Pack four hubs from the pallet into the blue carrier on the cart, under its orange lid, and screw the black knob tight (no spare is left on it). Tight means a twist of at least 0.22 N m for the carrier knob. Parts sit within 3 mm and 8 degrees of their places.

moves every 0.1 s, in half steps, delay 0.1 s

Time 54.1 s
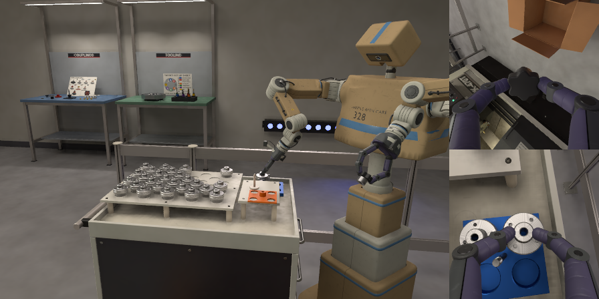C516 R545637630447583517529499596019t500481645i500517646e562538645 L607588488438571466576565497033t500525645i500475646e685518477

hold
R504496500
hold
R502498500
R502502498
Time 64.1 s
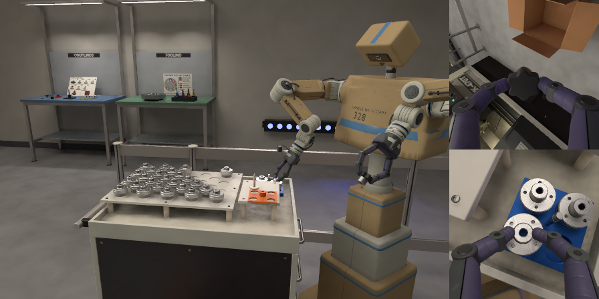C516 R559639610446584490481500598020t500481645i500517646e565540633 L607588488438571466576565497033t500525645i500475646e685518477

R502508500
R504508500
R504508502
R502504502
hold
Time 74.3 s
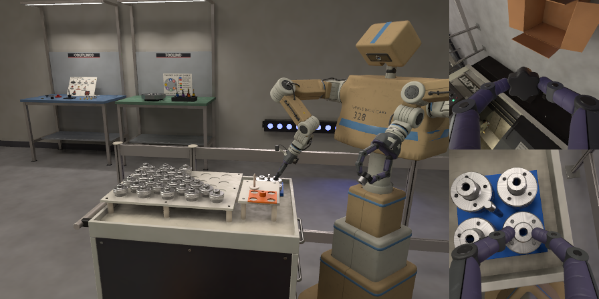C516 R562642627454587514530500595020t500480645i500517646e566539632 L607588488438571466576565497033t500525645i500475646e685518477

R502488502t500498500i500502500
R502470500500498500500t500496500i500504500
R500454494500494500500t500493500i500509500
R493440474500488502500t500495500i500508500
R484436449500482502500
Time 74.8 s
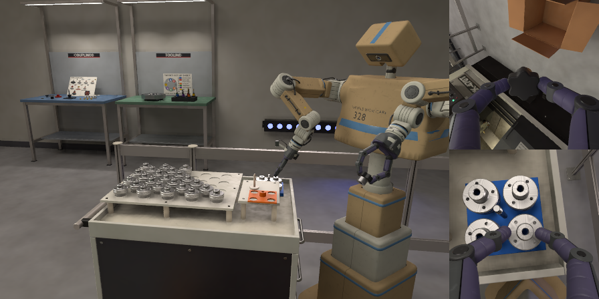C516 R561633624453587512525501597035t500473646i500525647e566531633 L607588488438571466576565497033t500525645i500475646e685518477

R477452429500478502500
R471472415500478504500e515480479
R470482407500478504500e515490473
R470488407500478502500e513498475
R470490407500478502500e513504473
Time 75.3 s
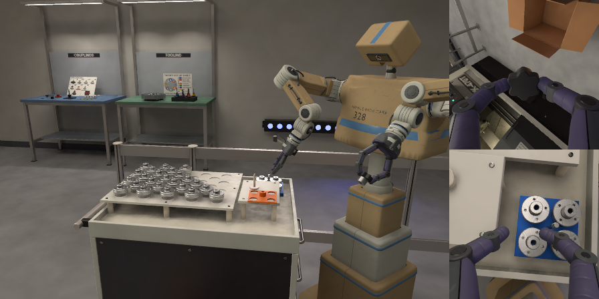C516 R553625600449586503505500600037t500473646i500527647e570525628 L607588488438571466576565497033t500525645i500475646e685518477

R472490409498478504500e515506471
R470490407498478504500e511518474
R468490407498478504500e509524476
R470490409498478502500e513524471
R470490409498478502500e519520467
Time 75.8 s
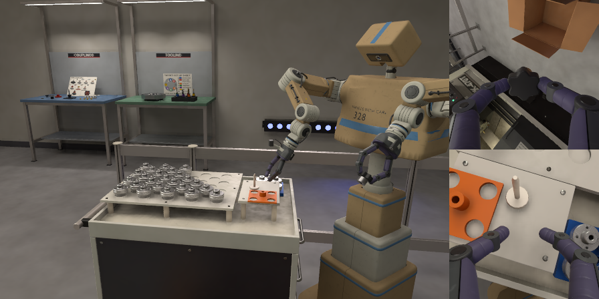C516 R544623573448585493485499599037t500473646i500527647e574529620 L607588488438571466576565497033t500525645i500475646e685518477

R470490409498478504500e519532467
R472490413498478504500e519540467
R479494435498484504500e517538475
R486496459496490502500
R493496482498494502500
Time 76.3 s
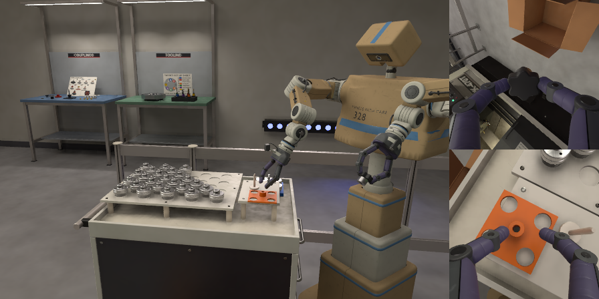C516 R537621553449584484469500595037t500473646i500527647e579536612 L607588488438571466576565497033t500525645i500475646e685518477

R498496498
hold
R502498504498500500500
hold
R500500504
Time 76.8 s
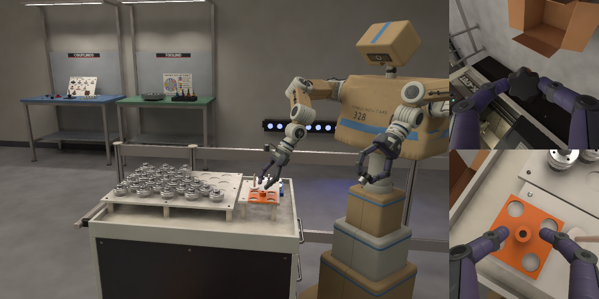C516 R537621552448584483468500595037t500473646i500527647e579536612 L607588488438571466576565497033t500525645i500475646e685518477

R502518504
R502534506
R502536506
R502528504
R502514504
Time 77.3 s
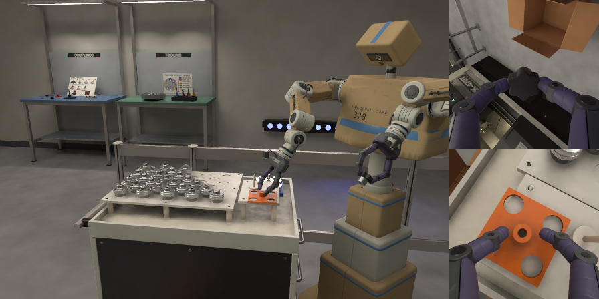C516 R537629552449584483468500595037t500473646i500527647e580542611 L607588488438571467576565497033t500525645i500475646e685518477

hold
hold
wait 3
R500498506
hold
hold
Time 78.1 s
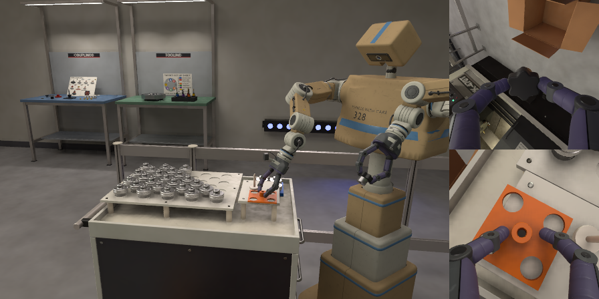C516 R537630552448584483468500595037t500473646i500527647e580542611 L607588488438571466576565497033t500525645i500475646e685518477

hold
Rt500504500i500495500
hold
Rt500504500i500495500
Rt500504500i500495500
Rt500504500i500495500
Rt500504500i500495500
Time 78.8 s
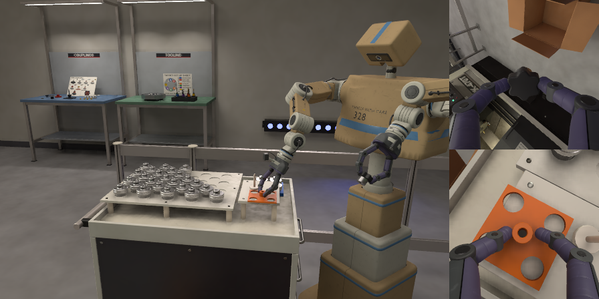C516 R537630552448584483468500595024t500479646i500520647e580542611 L607588488438571466576565497033t500525645i500475646e685518477

Rt500504500i500495500
Rt500501500i500499500
Rt500508497i500486495
Rt500517493i500474488
Rt500523489i500467482
hold
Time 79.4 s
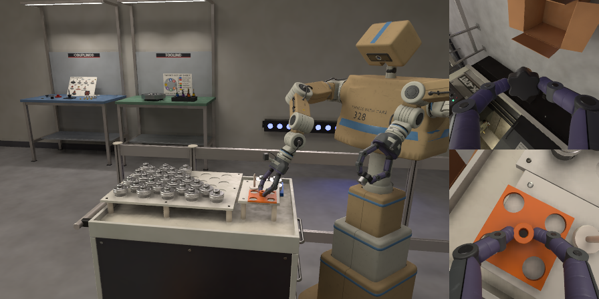C516 R536630552448584483468500595018t500482645i500516646e580542611 L607588488438571467576565497033t500525645i500475646e685518477

Rt500523490i500468483
hold
hold
R502474504
R502450506
R504426512
